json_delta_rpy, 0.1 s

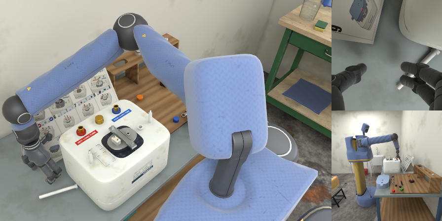R 722 82 55, 1 -3 -100, -97 -24 0, 68, tips 0 -54 177, 15 36 165, -15 38 167. Base. Camera -63 298 1113, 47 -54 -70, -71 -70 7

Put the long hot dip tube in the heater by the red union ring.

{"arm": {"position": {"x": 0.1, "y": 0.3, "z": -0.5}, "rotation": {"roll": 0.2, "pitch": 0.1, "yaw": -0.1}, "grip": 0.32, "thumb": {"thumb_x": 0.0, "thumb_y": 4.5, "thumb_z": -5.5}, "index": {"index_x": 0.0, "index_y": -3.7, "index_z": 0.1}, "middle": {"middle_x": 0.0, "middle_y": -3.5, "middle_z": 0.4}}}
